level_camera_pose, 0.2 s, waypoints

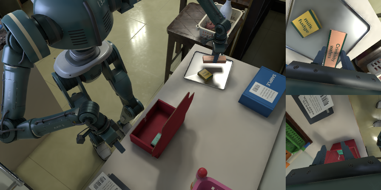R -127 838 363, 35 92 -16, -58 35 73, 45. L 361 957 930, 1 100 0, 5 0 100, 45. Base. Camera 1734, -3 81 58, 100 4 0
R468710341535592484442535573045 L590739483501600500505500600045 B500500500

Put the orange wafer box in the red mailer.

L589728481501600500506500600044
